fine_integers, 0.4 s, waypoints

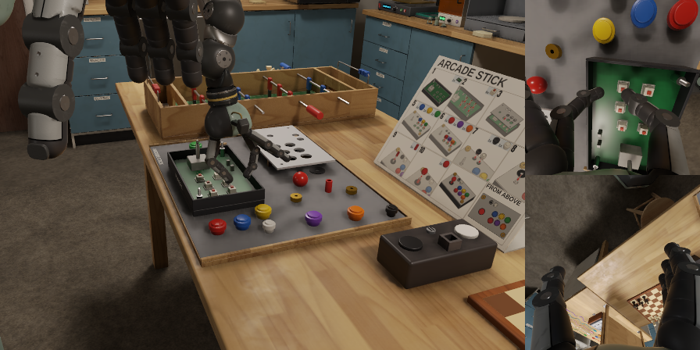R 493 -265 417, 0 0 -100, 0 100 0, 126, tips 0 -75 145, 23 74 147, 0 74 147, -23 74 147. L 404 321 75, 20 -4 -98, -81 -57 -14, 22, tips 0 21 145, 23 -103 129, 0 -19 147, -23 -101 131. Base. Camera 655 -545 507, -20 88 -44, 97 23 2
49322,-26494,41700,-1,-31394,23,12610,0,-7531,14509,2303,7364,14674,0,7364,14674,-2303,7364,14674,40418,32106,7463,-27171,14232,-3042,2188,0,2081,14506,2303,-10307,12865,0,-1877,14664,-2303,-10113,13057,0,0,0

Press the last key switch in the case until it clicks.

49269,-26509,41754,9,-31407,-3,12610,0,-7529,14510,2303,7361,14675,0,7361,14675,-2303,7361,14675,40901,31811,7463,-26457,14029,-1936,2128,0,2096,14501,2303,-10244,12878,0,-1844,14601,-2303,-10377,12790,18,-52,-6
